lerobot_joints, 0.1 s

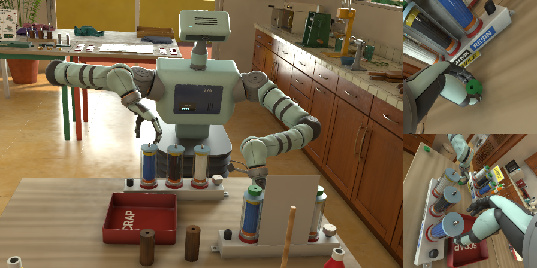R joints 84 89 -53 122 124 -69 21, 467 -200 1013, 0 0 -100, 60 80 0, 58, tips 13 3 105, 20 74 105, 5 74 105. L joints 74 46 -63 95 68 -97 108, 613 143 818, -1 0 -100, -97 -23 0, 27, tips 13 -20 104, 20 -59 105, 5 -59 105. Torso joints 174. Base. Camera 1698 -222 1518, -92 14 -37, 13 99 7
{"right_j1.pos": 84.0, "right_j2.pos": 89.4, "right_j3.pos": -53.4, "right_j4.pos": 121.8, "right_j5.pos": 124.0, "right_j6.pos": -69.0, "right_j7.pos": 21.0, "right_grip.pos": 72, "right_thumb_x.pos": 12.6, "right_thumb_y.pos": 3.0, "right_thumb_z.pos": 104.7, "right_index_x.pos": 19.7, "right_index_y.pos": 74.0, "right_index_z.pos": 105.5, "right_middle_x.pos": 4.9, "right_middle_y.pos": 73.8, "right_middle_z.pos": 105.5, "left_j1.pos": 74.4, "left_j2.pos": 46.0, "left_j3.pos": -63.1, "left_j4.pos": 94.7, "left_j5.pos": 67.8, "left_j6.pos": -96.5, "left_j7.pos": 108.1, "left_grip.pos": 33, "left_thumb_x.pos": 12.9, "left_thumb_y.pos": -19.5, "left_thumb_z.pos": 104.0, "left_index_x.pos": 20.4, "left_index_y.pos": -59.2, "left_index_z.pos": 105.5, "left_middle_x.pos": 4.7, "left_middle_y.pos": -58.6, "left_middle_z.pos": 105.0, "t1.pos": 173.8, "forward.pos": 0.0, "left.pos": 0.0, "turn_left.pos": 0.0}

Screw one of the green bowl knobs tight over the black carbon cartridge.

{"right_j1.pos": 88.1, "right_j2.pos": 90.8, "right_j3.pos": -53.5, "right_j4.pos": 118.7, "right_j5.pos": 125.1, "right_j6.pos": -73.7, "right_j7.pos": 27.9, "right_grip.pos": 63, "right_thumb_x.pos": 12.6, "right_thumb_y.pos": 5.0, "right_thumb_z.pos": 104.7, "right_index_x.pos": 19.7, "right_index_y.pos": 71.4, "right_index_z.pos": 105.4, "right_middle_x.pos": 4.9, "right_middle_y.pos": 69.8, "right_middle_z.pos": 105.5, "left_j1.pos": 76.6, "left_j2.pos": 46.8, "left_j3.pos": -62.0, "left_j4.pos": 96.3, "left_j5.pos": 71.6, "left_j6.pos": -100.1, "left_j7.pos": 109.2, "left_grip.pos": 15, "left_thumb_x.pos": 14.8, "left_thumb_y.pos": -43.0, "left_thumb_z.pos": 97.2, "left_index_x.pos": 18.1, "left_index_y.pos": -45.1, "left_index_z.pos": 101.5, "left_middle_x.pos": 5.3, "left_middle_y.pos": -46.8, "left_middle_z.pos": 101.0, "t1.pos": 173.9, "forward.pos": -0.1, "left.pos": 0.0, "turn_left.pos": 0.0}
